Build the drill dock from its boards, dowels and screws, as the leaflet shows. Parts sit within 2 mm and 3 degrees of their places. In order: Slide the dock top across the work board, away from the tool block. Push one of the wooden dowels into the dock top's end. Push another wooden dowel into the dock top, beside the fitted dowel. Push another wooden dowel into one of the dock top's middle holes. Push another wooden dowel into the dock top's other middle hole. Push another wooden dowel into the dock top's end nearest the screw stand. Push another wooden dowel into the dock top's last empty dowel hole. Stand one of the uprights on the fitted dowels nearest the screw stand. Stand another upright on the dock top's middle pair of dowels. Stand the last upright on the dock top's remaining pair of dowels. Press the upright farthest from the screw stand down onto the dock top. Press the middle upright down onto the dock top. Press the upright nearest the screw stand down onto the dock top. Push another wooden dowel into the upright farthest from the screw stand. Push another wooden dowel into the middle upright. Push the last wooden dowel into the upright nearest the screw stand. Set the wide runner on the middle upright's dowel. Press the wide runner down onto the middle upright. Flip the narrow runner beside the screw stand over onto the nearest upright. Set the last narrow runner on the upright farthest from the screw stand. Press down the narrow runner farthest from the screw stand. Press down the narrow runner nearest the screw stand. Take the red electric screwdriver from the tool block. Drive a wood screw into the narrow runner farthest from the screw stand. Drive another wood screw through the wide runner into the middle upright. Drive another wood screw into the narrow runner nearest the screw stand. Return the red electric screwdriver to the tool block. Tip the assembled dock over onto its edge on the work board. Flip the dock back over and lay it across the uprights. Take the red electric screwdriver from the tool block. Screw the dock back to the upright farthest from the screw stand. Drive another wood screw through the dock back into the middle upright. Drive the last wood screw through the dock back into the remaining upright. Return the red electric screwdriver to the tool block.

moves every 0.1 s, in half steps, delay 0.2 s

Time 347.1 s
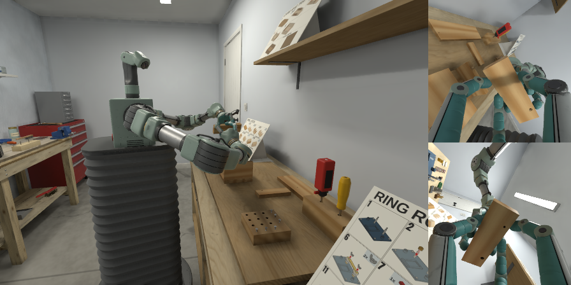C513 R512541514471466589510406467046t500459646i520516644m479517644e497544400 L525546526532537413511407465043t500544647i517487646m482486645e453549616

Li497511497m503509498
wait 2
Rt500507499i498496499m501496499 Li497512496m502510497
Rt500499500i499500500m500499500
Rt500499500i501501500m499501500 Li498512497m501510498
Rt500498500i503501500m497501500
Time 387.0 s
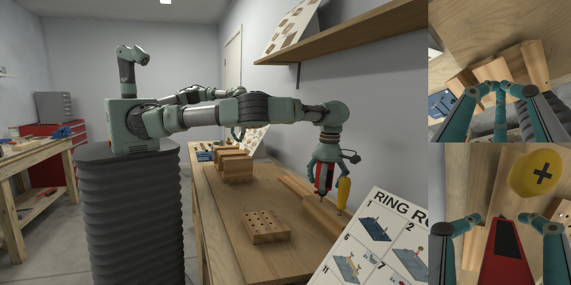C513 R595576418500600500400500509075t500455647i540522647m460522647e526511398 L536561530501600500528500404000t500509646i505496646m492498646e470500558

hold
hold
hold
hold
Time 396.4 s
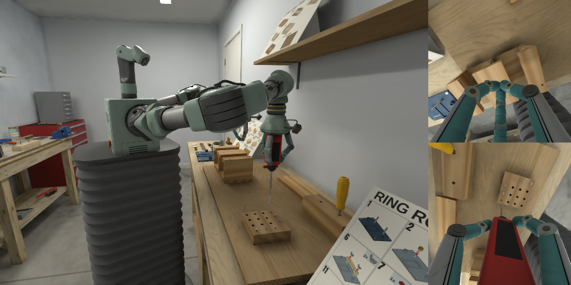C513 R550552420500600500400500509039t500478645i530517646m477513646e505507367 L540558527502600499528498404000t500509646i505496646m492498646e472500553

R474438576 L549476494481492489500
R469430590 L543490515469488484500
R467428596 L537514549459484479500
R467432596 L525532574454482477500
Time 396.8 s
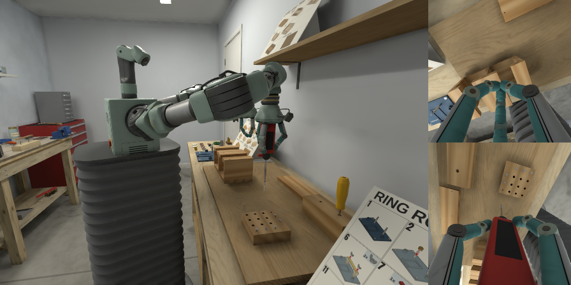C513 R547545430500600500400500509039t500478645i530517646m477513646e508500373 L549552523505600493530492405000t500509646i505496646m492498646e476502537

R465440598t500537475i448474455m550476450 L511546593450480474500
R462446608 L495548602448480472500
R459454615 L472544606450482474500
R457462625 L444534606457484479500
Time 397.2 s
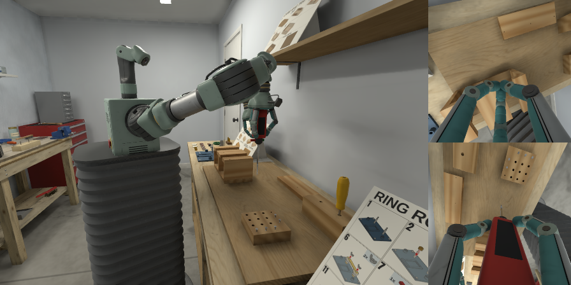C513 R543534445500600500400500509039t500478645i530517646m477513646e513492383 L556556532517594471536467413000t500509646i505496646m492498646e475508549

R454474631 L420524606465488485500
R454484635 L402516603473492488500
R452492637e525476624 L394512603477494490500
R454494639 L390512600478496492500
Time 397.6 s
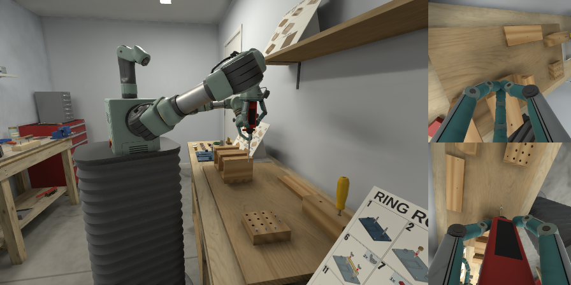C513 R538528464501600500400501509039t500478645i530517646m477513646e518485398 L551563548531582451538442428000t500509646i505496646m492498646e461519579

R452496639 L399516593480496495500
R452496639 L417524570484496495500
R452496639 L445532542488496495500
R454496639 L475536506492498497500
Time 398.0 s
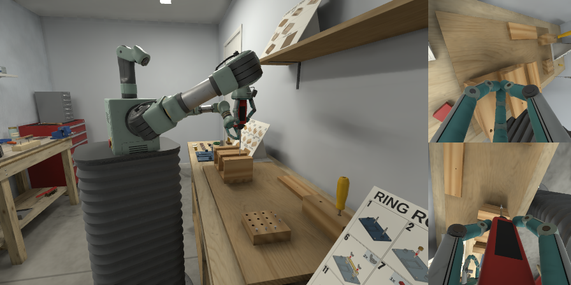C513 R531528487500600500400500509039t500478645i530517646m477513646e522481418 L535565565537573443538432437000t500509646i505496646m492498646e442527598

R454496637 L497534486
R456498637 L505522480
R454498635t500536476i447474454
R454496637
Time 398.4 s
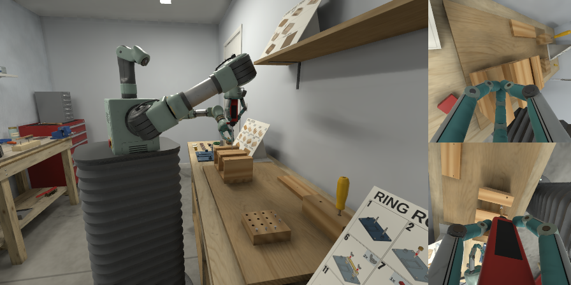C513 R524528510500600500400500509039t500478645i530517646m477513646e522480440 L529570569539569439537428441000t500509646i505496646m492498646e435533603

R452496637
R452494637
R454496635
R456496635
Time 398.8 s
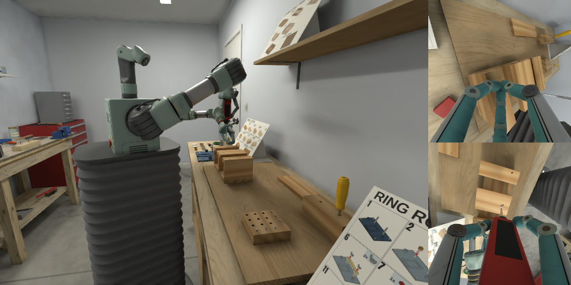C513 R518528532500600500400500509039t500478645i530517646m477513646e515479462 L530572568539569439537428442000t500509646i505496646m492498646e436533602

R459504623
R467522596
R477532563
R490526529
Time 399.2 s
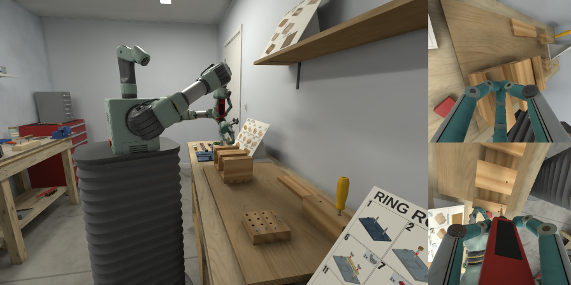C513 R511528555500600500400500509039t500478645i529517646m477513646e502481486 L529572568539569439537428442000t500509646i505496646m492498646e436533602

hold
R498502496m551477449
L498496496
Ri448474455
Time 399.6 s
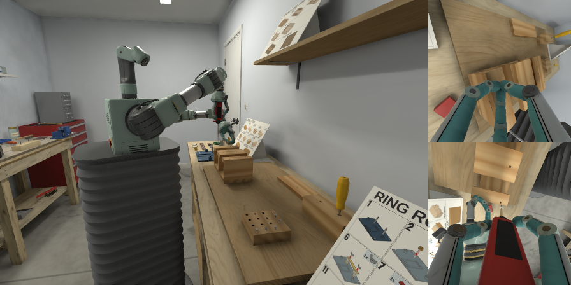C513 R508533564500600500400500509039t500478645i529517646m477513646e496486495 L530572568539569439537428442000t500509646i505496646m492498646e436533602

hold
hold
R499496492
R501498488 L501496492
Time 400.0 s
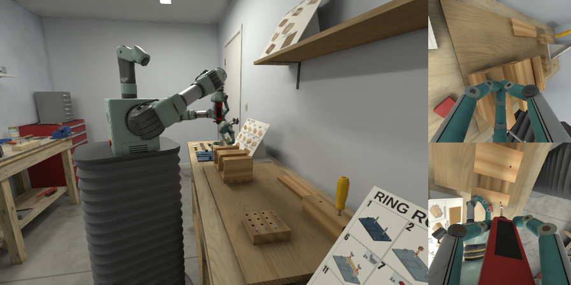C513 R508533564500600500400500509039t500478645i530517646m477513646e496486495 L530572568539569439537428442000t500509646i505496646m492498646e436533602

hold
L501496492
Rt500535477i448474456
hold
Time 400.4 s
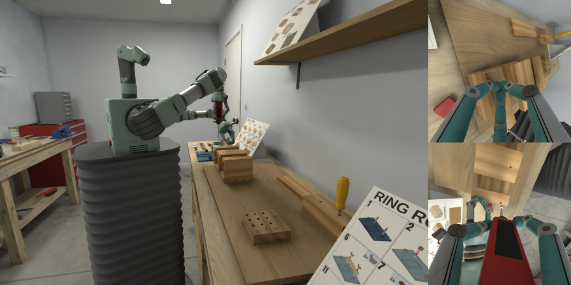C513 R509533563500600500400500509039t500478645i530517646m477513646e497486494 L530572568539569439537428442000t500509646i505496646m492498646e436533602

R496496494
hold
R499498492
R501504490502500500500
R501510488
R503516488
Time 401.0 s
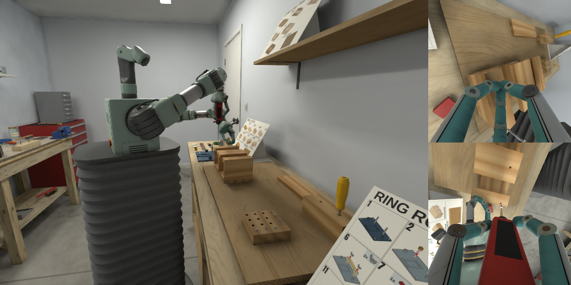C513 R509533563500600500400500509039t500478645i530517646m477513646e497486493 L530572568539569439537428442000t500509646i505496646m492498646e436533602

R503516488502500500500
R501516492
R498514494
R498512494
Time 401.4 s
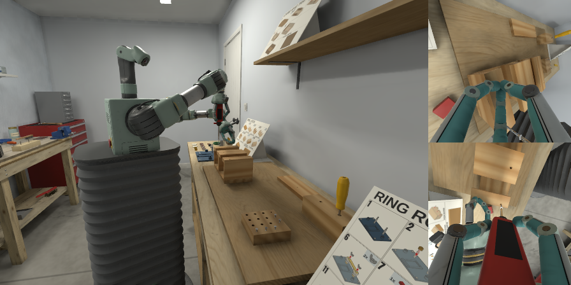C513 R509536562500600501400500509039t500478645i530517646m477513646e500487492 L530572568539569439537428442000t500509646i505496646m492498646e436533602

R498508494
R498504494
hold
hold
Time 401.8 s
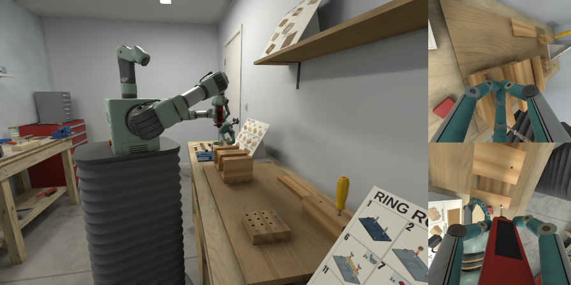C513 R510539562500600501400500509039t500478645i530517646m477513646e501488491 L530572568539569439537428442000t500509646i505496646m492498646e436533602

hold
R496504496
R496508496
R496508498
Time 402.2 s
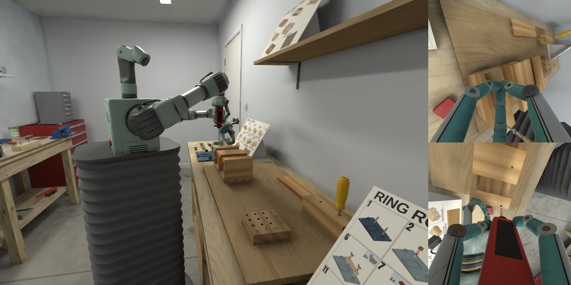C513 R510539562500600502400500509039t500478645i530517646m477513646e502488491 L530572568539569439537428442000t500509646i505496646m492498646e436533602

R496504502t500534478i448474455m551477448
hold
hold
R499496492
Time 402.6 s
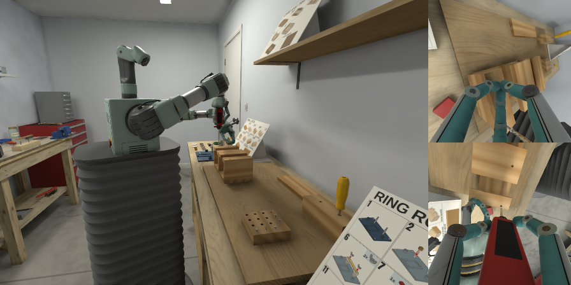C513 R509541562500600502400500509039t500478645i530517646m477513646e502489491 L530572568539569439537428442000t500509646i505496646m492498646e436533602

R501496490
R501496490
hold
hold
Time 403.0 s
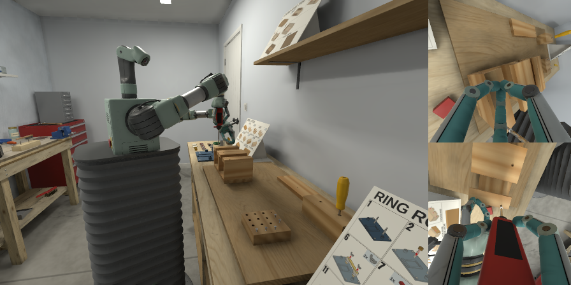C513 R509541563500600501400500509039t500478645i530517646m477513646e502490491 L530572568539569439537428442000t500509646i505496646m492498646e436533602

R496498496
hold
hold
hold
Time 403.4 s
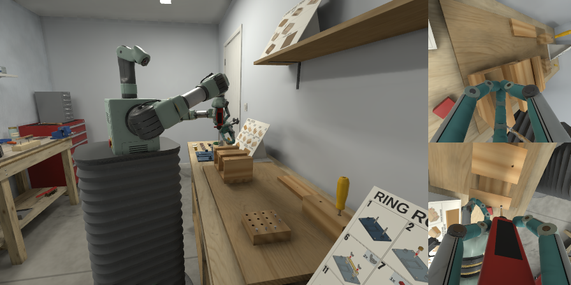C513 R510541562500600502400500509039t500478645i530517646m477513646e502490491 L530572568539569439537428442000t500509646i505496646m492498646e436533602

R498502494 L498502494
R498508494 L500506494
R498514494 L501510492502498500500
R498520496 L500512494
